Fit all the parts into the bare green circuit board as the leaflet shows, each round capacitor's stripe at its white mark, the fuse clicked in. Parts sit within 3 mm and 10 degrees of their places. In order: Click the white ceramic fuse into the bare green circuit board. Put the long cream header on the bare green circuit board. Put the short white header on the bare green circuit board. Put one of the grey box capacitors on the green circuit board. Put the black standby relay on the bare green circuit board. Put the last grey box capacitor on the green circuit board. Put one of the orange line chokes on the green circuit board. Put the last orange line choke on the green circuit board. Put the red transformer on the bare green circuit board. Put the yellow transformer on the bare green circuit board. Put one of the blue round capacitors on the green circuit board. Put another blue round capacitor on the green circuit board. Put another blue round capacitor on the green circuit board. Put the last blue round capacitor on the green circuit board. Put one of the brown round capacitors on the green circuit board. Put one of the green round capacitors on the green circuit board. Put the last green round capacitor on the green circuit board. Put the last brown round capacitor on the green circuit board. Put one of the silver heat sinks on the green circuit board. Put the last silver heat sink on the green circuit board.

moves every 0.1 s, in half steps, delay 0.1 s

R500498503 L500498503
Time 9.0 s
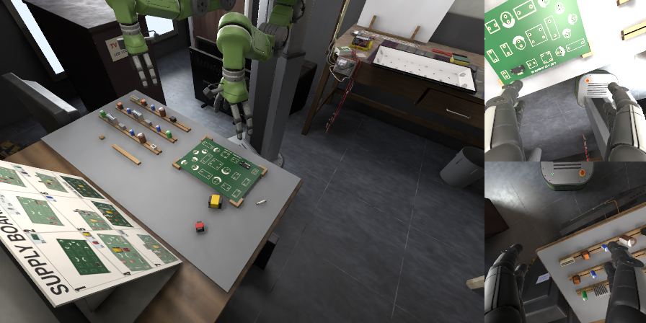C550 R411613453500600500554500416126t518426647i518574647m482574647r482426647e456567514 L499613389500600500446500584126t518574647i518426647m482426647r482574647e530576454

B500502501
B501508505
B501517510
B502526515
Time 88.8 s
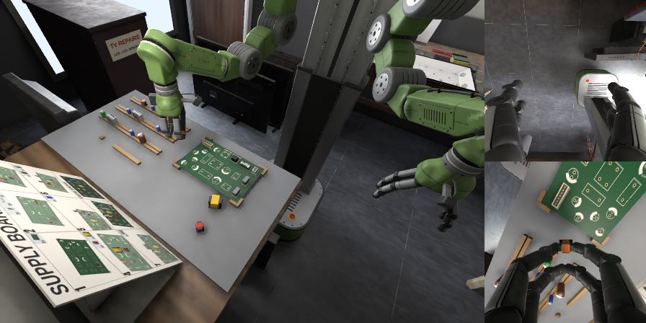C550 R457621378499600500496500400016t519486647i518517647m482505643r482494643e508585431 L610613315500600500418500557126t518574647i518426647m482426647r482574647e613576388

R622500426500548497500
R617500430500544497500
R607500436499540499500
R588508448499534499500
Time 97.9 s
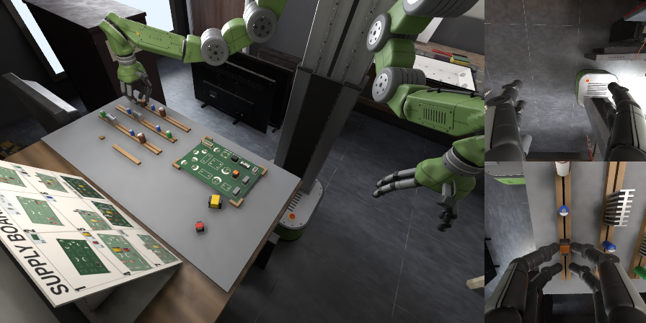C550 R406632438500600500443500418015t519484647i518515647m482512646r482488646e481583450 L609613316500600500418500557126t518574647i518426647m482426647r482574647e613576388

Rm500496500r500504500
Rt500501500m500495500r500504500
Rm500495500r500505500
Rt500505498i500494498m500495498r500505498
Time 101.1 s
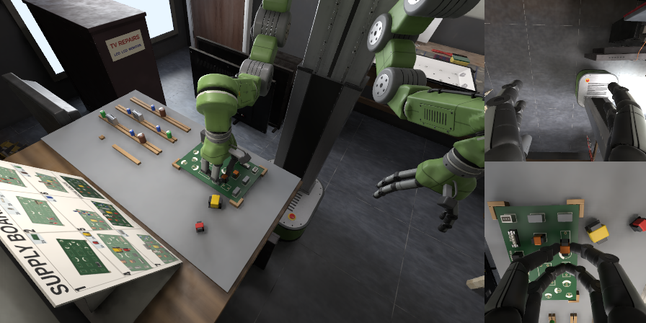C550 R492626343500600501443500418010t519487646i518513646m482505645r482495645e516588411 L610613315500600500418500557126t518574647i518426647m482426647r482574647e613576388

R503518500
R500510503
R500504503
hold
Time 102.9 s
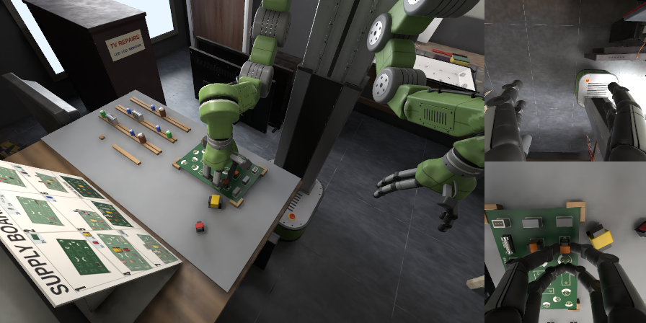C550 R492630342500600500443500418010t519487646i518513646m482505645r482495645e517590412 L610613315500600500418500557126t518574647i518426647m482426647r482574647e613576388

R500506503
R500506503
R500506503
hold
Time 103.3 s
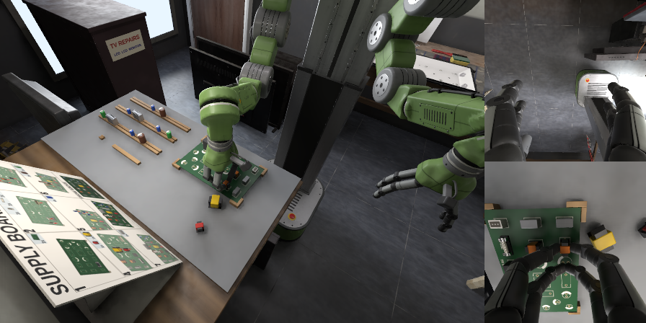C550 R492631342500600500443500418010t519487646i518513646m482505645r482495645e517591412 L610613315500600500418500557126t518574647i518426647m482426647r482574647e613576388

R500500503
hold
hold
Rt500511495i500484493m500485492r500515492
Rt500499500i500499500m500499500r500501500
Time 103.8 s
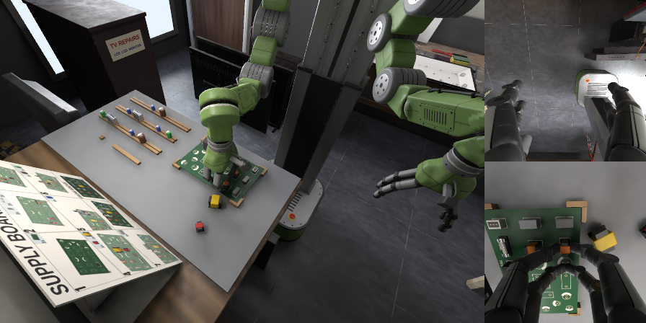C550 R492632342500600500443500418010t519487646i518513646m482505645r482495645e517591412 L610613315500600500418500557126t518574647i518426647m482426647r482574647e613576388

Ri500501500m500501500r500499500
Rt500499500i500501500m500501500r500499500
R500498503t500499499i500502499m500501499r500499499
Rt500498500i500502500m500502500r500498500
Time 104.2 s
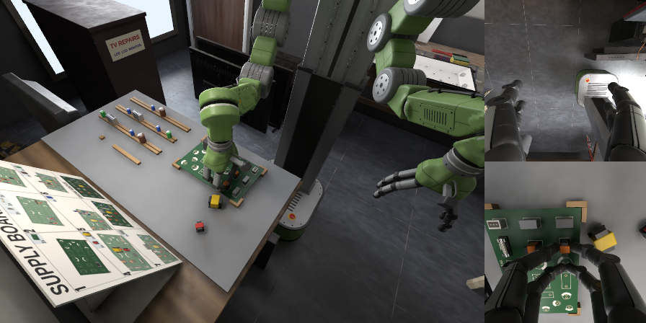C550 R492632342500600500443500418014t519485646i518515646m482507646r482493646e517591412 L610613315500600500418500557126t518574647i518426647m482426647r482574647e613576388

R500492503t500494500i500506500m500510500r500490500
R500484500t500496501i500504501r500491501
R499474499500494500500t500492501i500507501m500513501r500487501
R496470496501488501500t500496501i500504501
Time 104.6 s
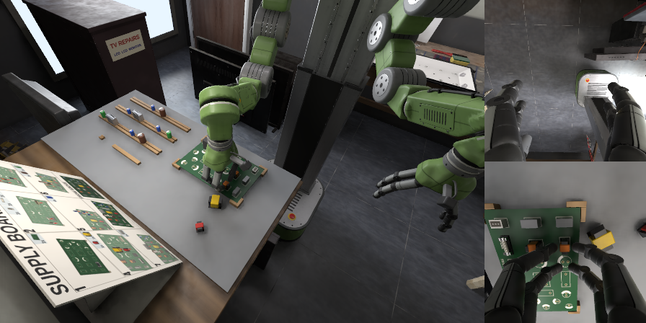C550 R492630342500600500443500418023t519480646i518519646m482514646r482486646e517590412 L610613315500600500418500557126t518574647i518426647m482426647r482574647e613576388

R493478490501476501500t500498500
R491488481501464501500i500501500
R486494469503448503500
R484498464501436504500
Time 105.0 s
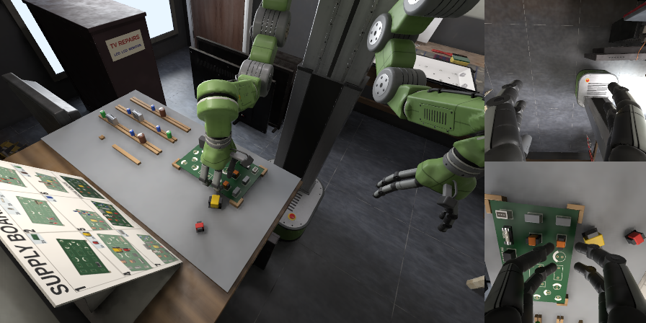C550 R491626339499600501458500409030t519477647i518523647m482522647r482478647e516587408 L610613315500600500418500557126t518574647i518426647m482426647r482574647e613576388

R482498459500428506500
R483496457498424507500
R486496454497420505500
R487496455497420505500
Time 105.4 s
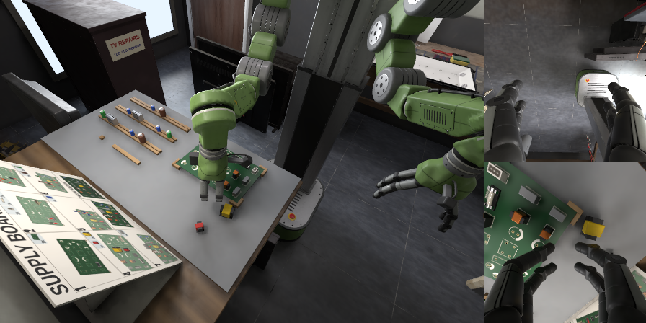C550 R487626330495600500508501400030t519477647i518523647m482522647r482477647e514581401 L610613315500600500418500557126t518574647i518426647m482426647r482574647e613576388

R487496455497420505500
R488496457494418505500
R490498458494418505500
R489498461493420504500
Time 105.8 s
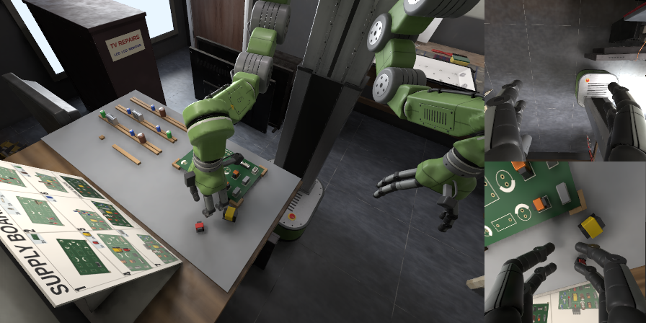C550 R484625320493600495563501423030t519477647i518523647m482522647r482477647e512576396 L610613315500600500418500557126t518574647i518426647m482426647r482574647e613576388

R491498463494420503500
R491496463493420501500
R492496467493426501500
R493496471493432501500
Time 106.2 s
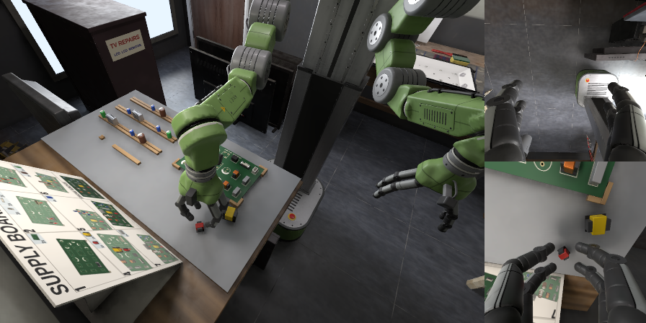C550 R483625311496599488596500472030t519477647i518523647m482522647r482477647e510569391 L610613315500600500418500557126t518574647i518426647m482426647r482574647e613576388

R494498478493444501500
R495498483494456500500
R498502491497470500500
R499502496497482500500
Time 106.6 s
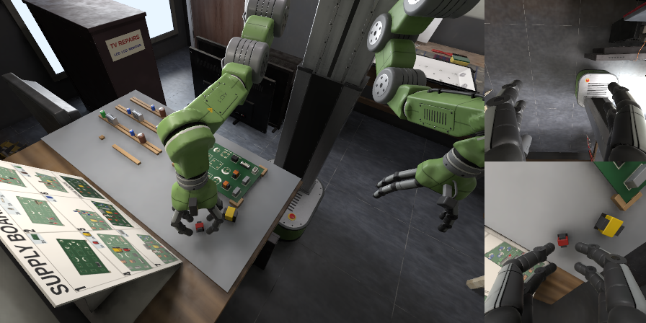C550 R482626305502599484599500514030t519477647i518523647m482522647r482477647e507563388 L610613315500600500418500557126t518574647i518426647m482426647r482574647e613576388

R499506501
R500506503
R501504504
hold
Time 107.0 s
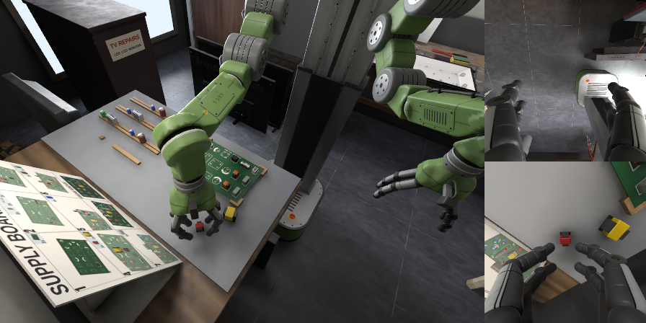C550 R481627304504599483598500522030t519477647i518523647m482522647r482477647e506561387 L610613315500600500418500557126t518574647i518426647m482426647r482574647e613576388

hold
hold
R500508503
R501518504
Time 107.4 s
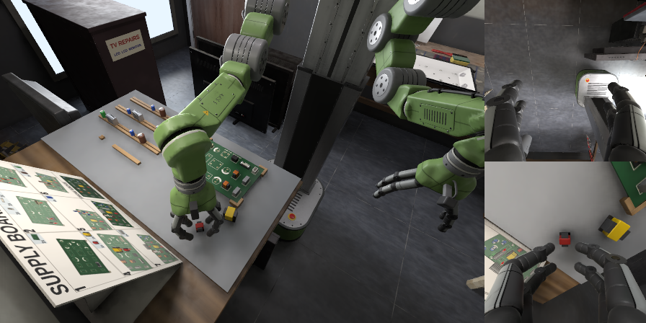C550 R481627304504599483598500522030t519477647i518523647m482522647r482477647e506562387 L610613315500600500418500557126t518574647i518426647m482426647r482574647e613576388

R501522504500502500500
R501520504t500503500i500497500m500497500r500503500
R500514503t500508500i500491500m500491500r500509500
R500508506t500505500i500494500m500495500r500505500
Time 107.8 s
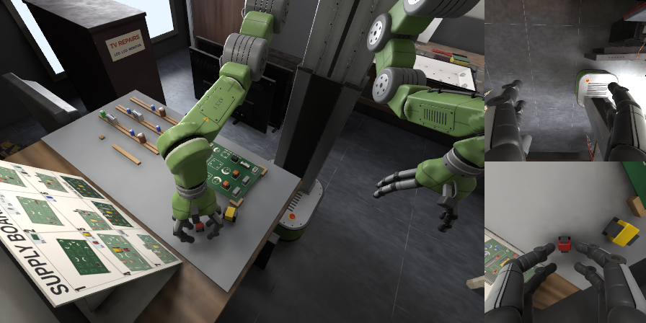C550 R481632304504599484598500521027t519479647i518522647m482521647r482478647e506561386 L610613315500600500418500557126t518574647i518426647m482426647r482574647e613576388

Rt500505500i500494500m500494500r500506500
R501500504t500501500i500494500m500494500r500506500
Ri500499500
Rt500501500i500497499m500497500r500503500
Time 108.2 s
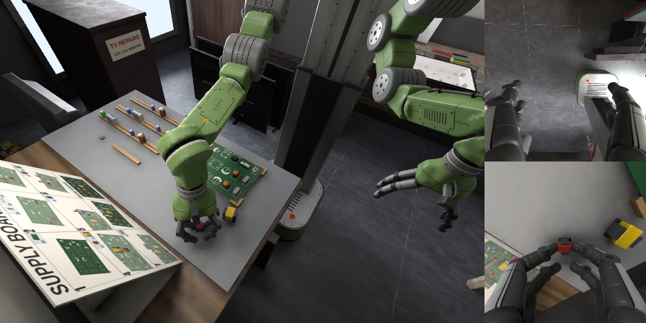C550 R481633304504599483598500521017t519483647i518516648m482513647r482486647e506561386 L610613315500600500418500557126t518574647i518426647m482426647r482574647e613576388

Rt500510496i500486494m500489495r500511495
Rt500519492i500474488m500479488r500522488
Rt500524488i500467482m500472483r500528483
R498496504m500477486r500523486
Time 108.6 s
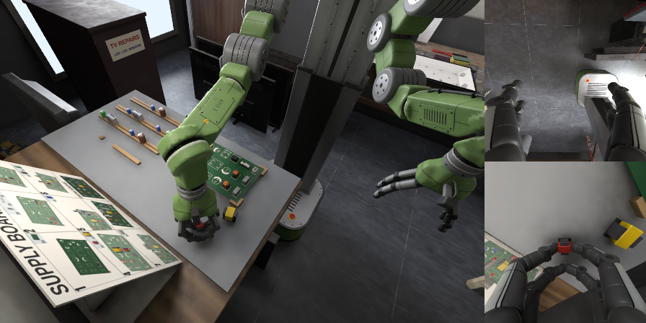C550 R482633304504599484598500521014t519484646i518515647m482505643r482495644e506561386 L610613315500600500418500557126t518574647i518426647m482426647r482574647e613576388

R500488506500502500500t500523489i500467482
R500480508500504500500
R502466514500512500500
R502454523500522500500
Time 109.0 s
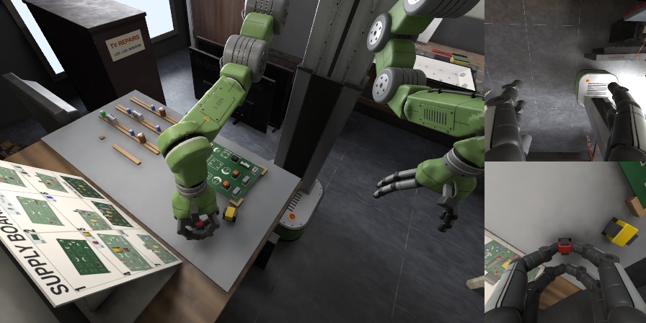C550 R481630304503599484598500519014t519485646i518515647m482505643r482495643e506562387 L610613315500600500418500557126t518574647i518426647m482426647r482574647e613576388

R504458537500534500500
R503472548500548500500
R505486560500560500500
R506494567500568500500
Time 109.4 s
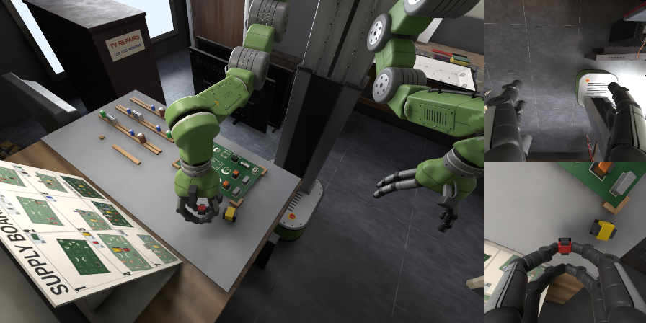C550 R482623312498598482599500490014t519485646i518515647m482505643r482495643e509572394 L610613315500600500418500557126t518574647i518426647m482426647r482574647e613576388

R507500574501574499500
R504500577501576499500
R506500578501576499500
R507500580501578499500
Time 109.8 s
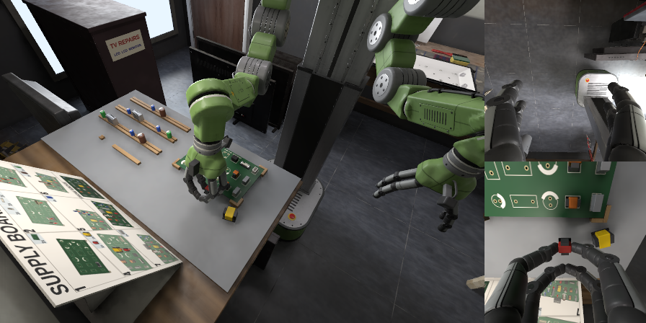C550 R483623327489598485581500441014t519485646i518515647m482505643r482495643e514583405 L610613315500600500418500557126t518574647i518426647m482426647r482574647e613576388

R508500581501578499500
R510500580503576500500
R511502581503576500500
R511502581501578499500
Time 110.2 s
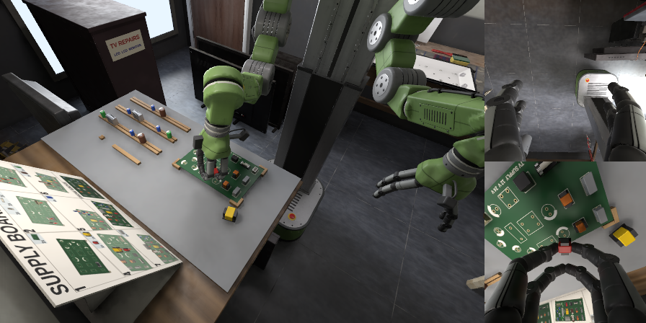C550 R484623344483598493537499407014t519485646i518515647m482505643r482495643e518590415 L610613315500600500418500557126t518574647i518426647m482426647r482574647e613576388

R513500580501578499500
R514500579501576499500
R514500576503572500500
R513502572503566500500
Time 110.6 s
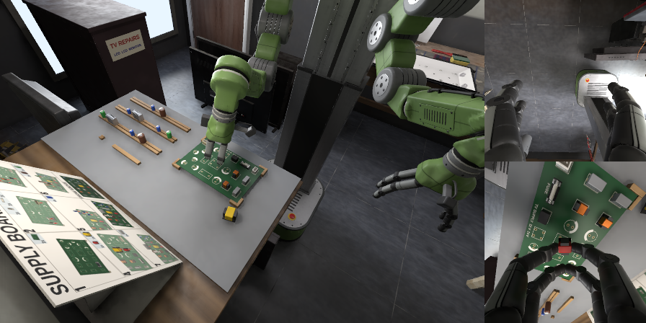C550 R487623361483598502482499402014t519485646i518515647m482505643r482495643e521593425 L610613315500600500418500557126t518574647i518426647m482426647r482574647e613576388

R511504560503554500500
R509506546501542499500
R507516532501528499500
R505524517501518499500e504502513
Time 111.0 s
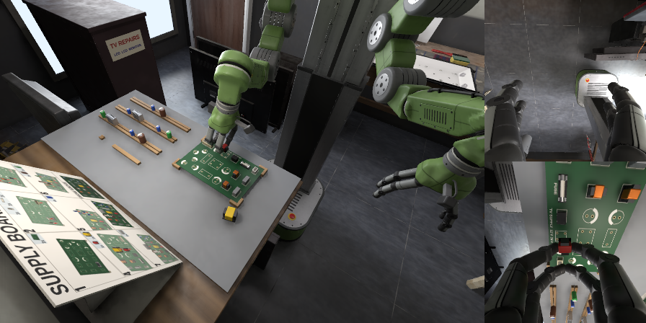C550 R489624373485598508448499415014t519485646i518515647m482505643r482495643e524589434 L610613316500600500418500557126t518574647i518426647m482426647r482574647e613576388

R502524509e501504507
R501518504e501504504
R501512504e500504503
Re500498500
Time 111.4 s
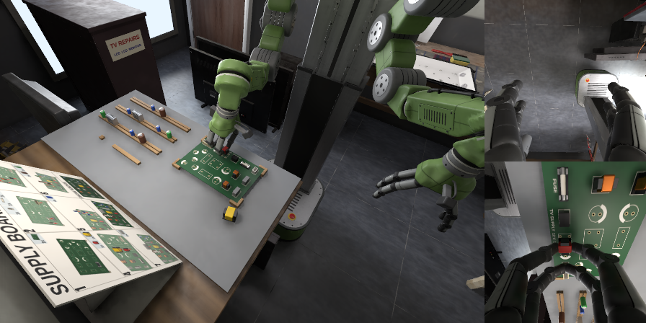C550 R490629374486598510443500417014t519485646i518515647m482505643r482495643e525590437 L610613315500600500418500557126t518574647i518426647m482426647r482574647e613576388

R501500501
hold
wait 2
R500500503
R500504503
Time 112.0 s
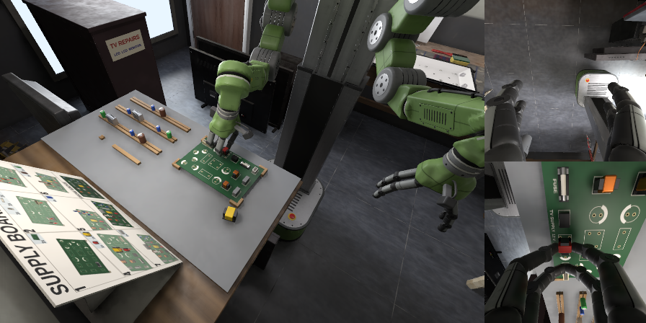C550 R490629374486598510444500417014t519485646i518515647m482505643r482495643e525590437 L610613315500600500418500557126t518574647i518426647m482426647r482574647e613576388

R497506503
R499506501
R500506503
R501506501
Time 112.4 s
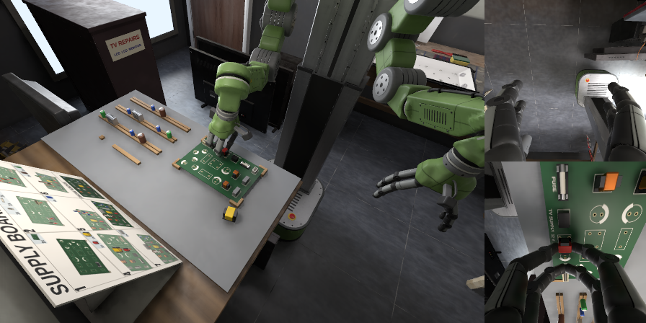C550 R490630374486598510444500417014t519485646i518515647m482505643r482495643e525590437 L610613315500600500418500557126t518574647i518426647m482426647r482574647e613576388

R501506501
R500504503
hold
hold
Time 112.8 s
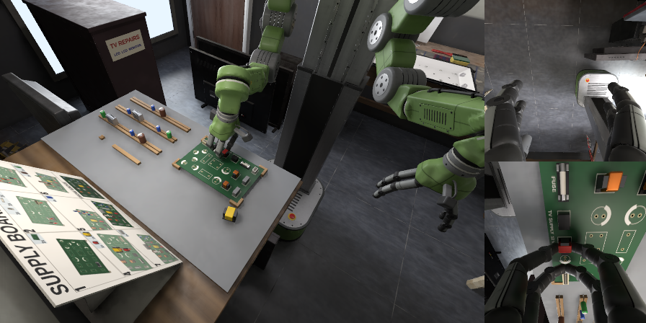C550 R490632374486598510444500417014t519485646i518515647m482505643r482495643e525591437 L610613315500600500418500557126t518574647i518426647m482426647r482574647e613576388

hold
Rt500512495i500482492m500488494r500512494
R501498501t499500500i500499500m500499500r500501500
Rt500499500i500501500m500501500r500499500
Rt500499500i500501500m500501500r500499500
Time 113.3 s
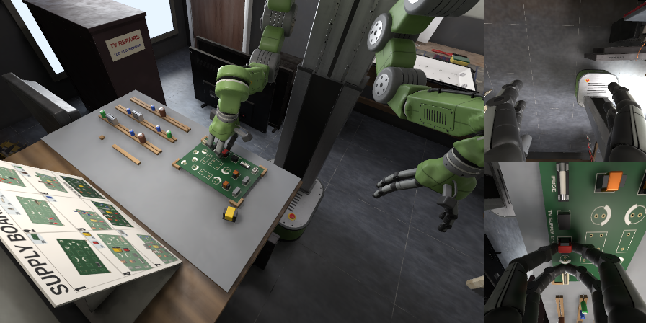C550 R490632374486598510444500417016t518484647i518516647m482506644r482494644e525591437 L610613315500600500418500557126t518574647i518426647m482426647r482574647e613576388

R500498503t500499499i500501499m500502499r500498499
Rt500498500i500502500m500502500r500498500
R500492503t500494499i500505499m500509501r500491501
R501484501t500497500i500503500m500509502
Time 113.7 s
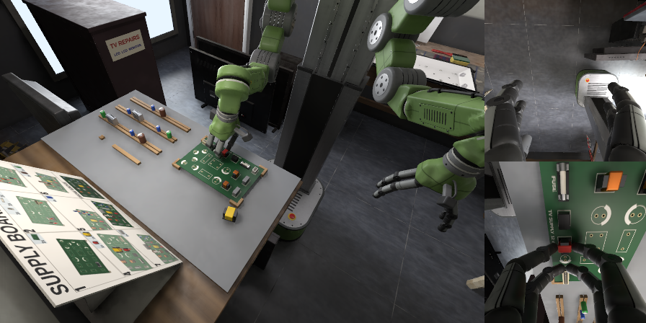C550 R490631374486598510444500417021t519481646i518518647m482508644r482491644e525591437 L610613315500600500418500557126t518574647i518426647m482426647r482574647e613576388

R500474500t500493500i500507500m500514502r500486502
R499470499t500493501i500508500m500513502r500487502
R498478486499496499500t500495500m500511501r500489501
R496490469497490497500
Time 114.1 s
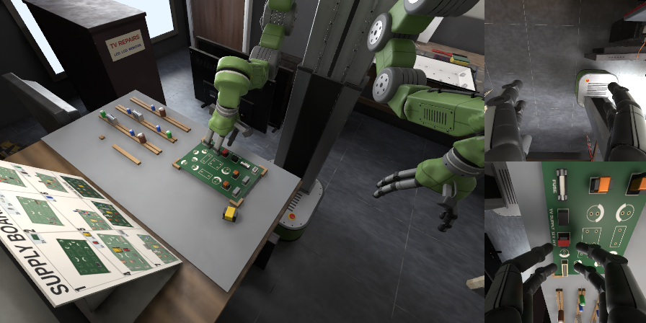C550 R490626373486599510444500417036t519473647i518526647m482523646r482477646e525588436 L610613315500600500418500557126t518574647i518426647m482426647r482574647e613576388

R491498436497478494500r500497500
R488500406495470491500
R484500380492462488500
R483500367494458487500
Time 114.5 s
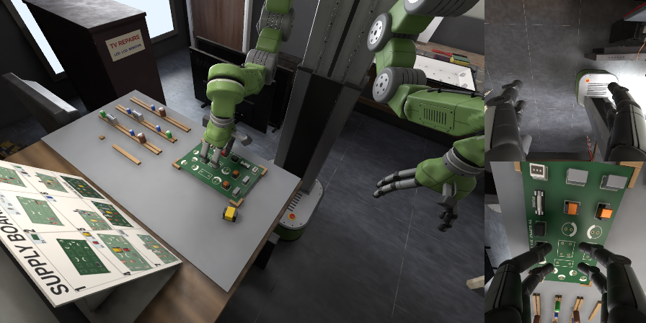C550 R488626357490599506459501409040t519473646i518528646m482528646r482472646e521587425 L610613315500600500418500557126t518574647i518426647m482426647r482574647e613576388

R484498372494460487500
R489498389492466488500
R492496422492474491500
R495496453493484495500
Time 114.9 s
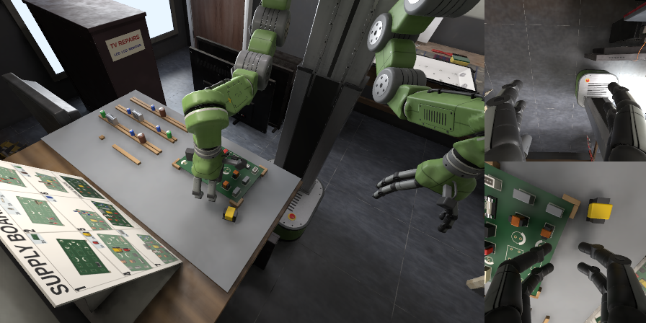C550 R485627331499600502485502401040t519473646i518528646m482528646r482472646e513578404 L610613315500600500418500557126t518574647i518426647m482426647r482574647e613576388

R497498479496492498500
hold
hold
hold
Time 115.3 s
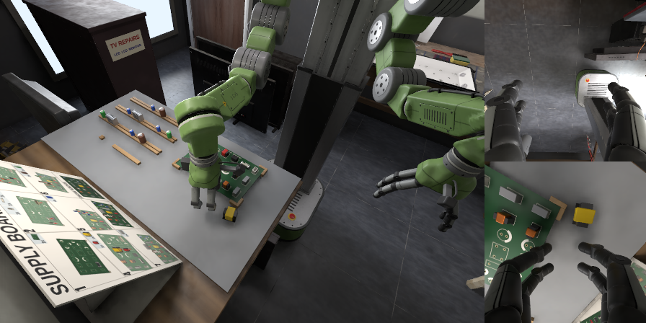C550 R485626327500600501490501400040t519473646i518528646m482528646r482472646e511574398 L610613315500600500418500557126t518574647i518426647m482426647r482574647e613576388

hold
R506498497500502500500
R513498491500506500500
R528498480500514500500
R543498470499520499500
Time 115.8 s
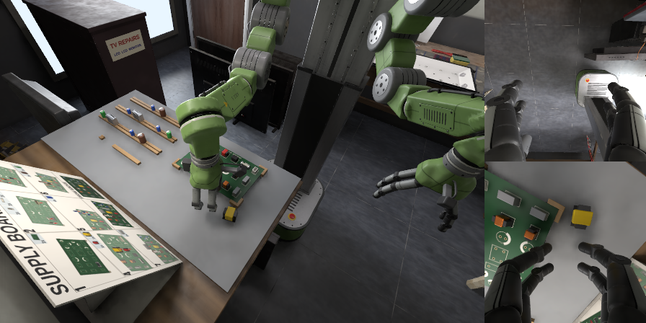C550 R486626326500600501488501401040t519473646i518528646m482528646r482472646e511574398 L610613315500600500418500557126t518574647i518426647m482426647r482574647e613576388

R546498470497520500500
R537498475499518501500
R522498486500512500500
hold
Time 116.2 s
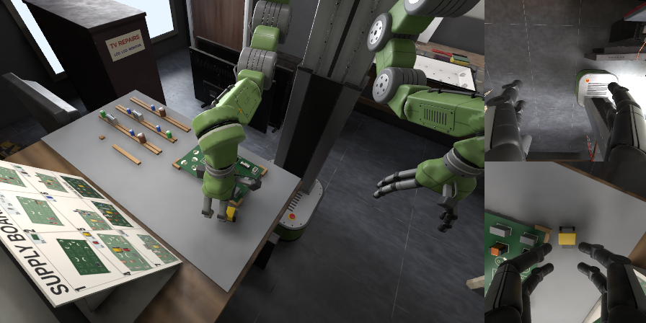C550 R494626319500600500474500403040t519473646i518528646m482528646r482472646e515571393 L610613315500600500418500557126t518574647i518426647m482426647r482574647e613576388

hold
hold
hold
hold
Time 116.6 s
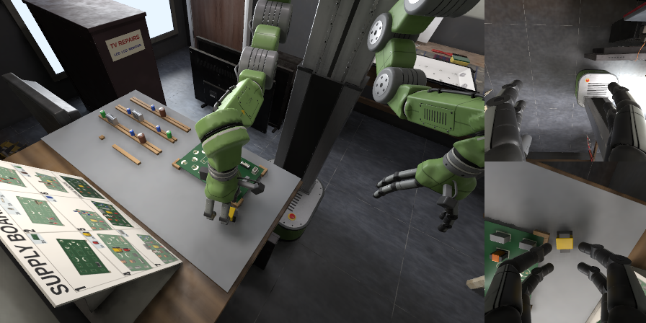C550 R495626318500600500472500404040t519473646i518528646m482528646r482472646e515571393 L610613315500600500418500557126t518574647i518426647m482426647r482574647e613576388

R500508503
R500518503
R498522504
R498520504t500502500i500497500m500498500r500502500
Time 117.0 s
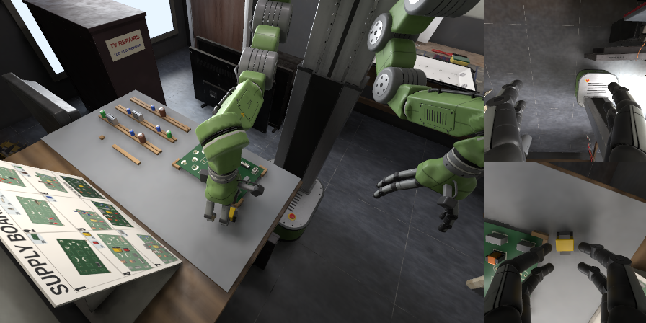C550 R495629318500600501472501404040t519473646i518528646m482528646r482472646e515571393 L610613315500600500418500557126t518574647i518426647m482426647r482574647e613576388

R498516504t500507500i500492500m500492500r500507500
R500508503t500511500i500488500m500489500r500511500
Rt500510500i500489500m500489500r500511500
Rt500504499i500492498m500493498r500507498
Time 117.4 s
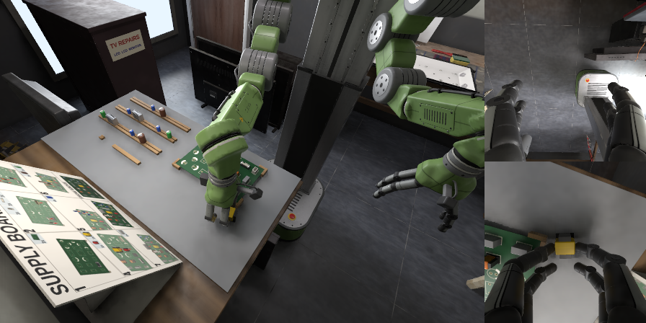C550 R495632318500600501472501404027t519479647i518522647m482520646r482480646e515572393 L610613315500600500418500557126t518574647i518426647m482426647r482574647e613576388

R500500503t500512494i500481491m500485493r500515493
Rt500520490i500470484m500476487r500524487
Rt500521490i500470485
R500496503t500524490i500469485m500484492r500516492
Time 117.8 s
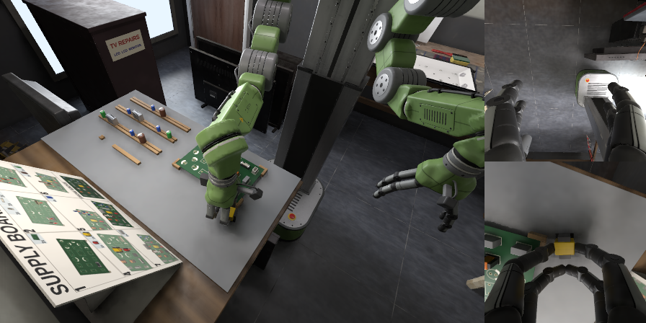C550 R495632318500600501472501404024t519480646i518519646m482506640r482494640e515572393 L610613315500600500418500557126t518574647i518426647m482426647r482574647e613576388

R500490508r500515493
R498480515499502501500m500485493
R491466532500506500500i500468485
R484454554500510500500
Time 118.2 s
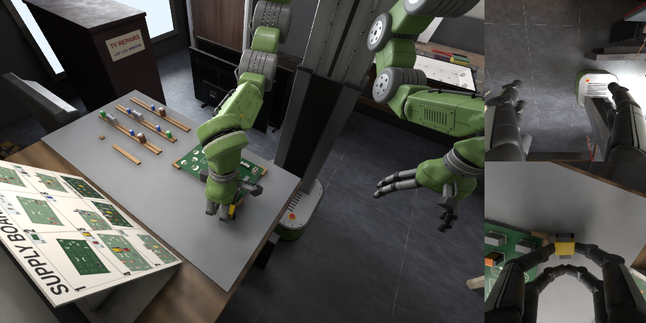C550 R495630320500600500471500404024t519480646i518520646m482505641r482495641e515573394 L610613315500600500418500557126t518574647i518426647m482426647r482574647e613576388

R477458582500516500500
R470472607501522499500
R468486623501526499500
R468496626501526499500
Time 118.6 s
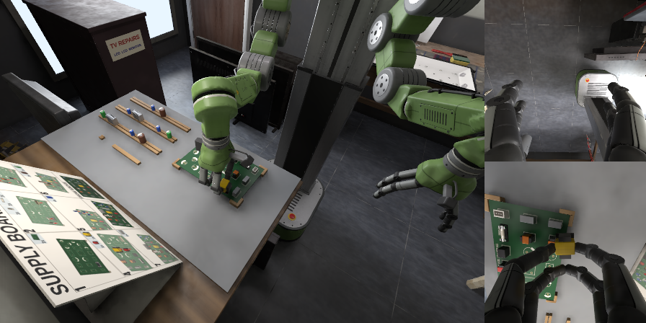C550 R490622338500600499459499409024t519480646i518520646m482505641r482495641e515580406 L610613315500600500418500557126t518574647i518426647m482426647r482574647e613576388

R470504613504522499500
R474508593504518499500
R482516567503514500500
R489524542503510500500
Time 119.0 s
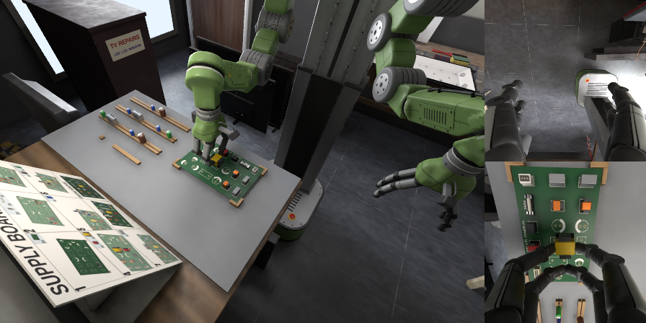C550 R484623360500600499446499416024t519480646i518520646m482505641r482495641e516587424 L610613316500600500418500557126t518574647i518426647m482426647r482574647e613576388

R495526521
R500520508
R500510503
R500504503
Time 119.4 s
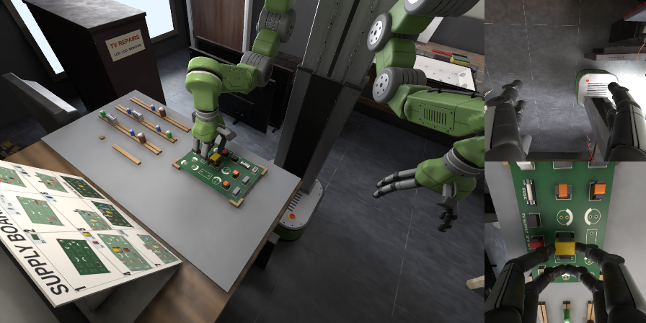C550 R483628364500600500443500418024t519480646i518520646m482505641r482495641e517590428 L610613315500600500418500557126t518574647i518426647m482426647r482574647e613576388

hold
hold
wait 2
R500502503
R500504503
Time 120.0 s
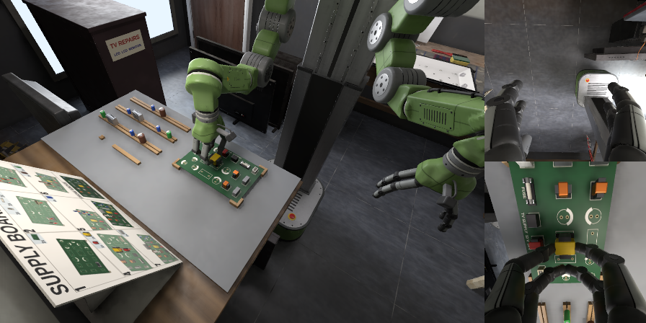C550 R483628364500600500443500418024t519480646i518520646m482505641r482495641e517590428 L610613315500600500418500557126t518574647i518426647m482426647r482574647e613576388

R500504503
R500506503e500496500
R500508503e500498500
R501506501e500502500
